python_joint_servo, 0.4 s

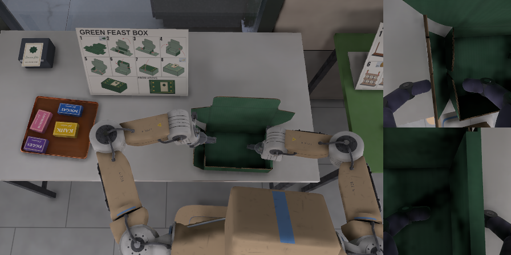R joints 83 5 -111 87 -70 -27 -93, 426 -122 2, 32 -8 -94, -8 -100 6, 44, tips 0 -29 128, 0 31 131. L joints 92 29 -97 109 -69 -11 -103, 407 141 107, 20 -22 -95, -4 -98 21, 40, tips 0 29 130, 0 -29 131. Torso joints 492. Base. Camera 29 160 1297, 34 1 -94, 5 -100 1
right.servo_j([1.449, 0.094, -1.937, 1.527, -1.224, -0.469, -1.629])
right.gripper.move(0.044)
right.move_thumb(0.000, -0.029, 0.128)
right.move_index(0.000, 0.031, 0.131)
left.servo_j([1.606, 0.512, -1.693, 1.908, -1.200, -0.194, -1.791])
left.gripper.move(0.040)
left.move_thumb(0.000, 0.029, 0.130)
left.move_index(0.000, -0.029, 0.131)
torso.move(0.492)
base.move(0.000, 0.000, 0.000)

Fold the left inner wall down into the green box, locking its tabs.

right.servo_j([1.439, 0.078, -1.949, 1.505, -1.226, -0.470, -1.635])
right.gripper.move(0.048)
right.move_thumb(0.000, -0.033, 0.132)
right.move_index(0.000, 0.032, 0.131)
left.servo_j([1.604, 0.531, -1.686, 1.916, -1.190, -0.189, -1.801])
left.gripper.move(0.039)
left.move_thumb(0.000, 0.028, 0.130)
left.move_index(0.000, -0.027, 0.131)
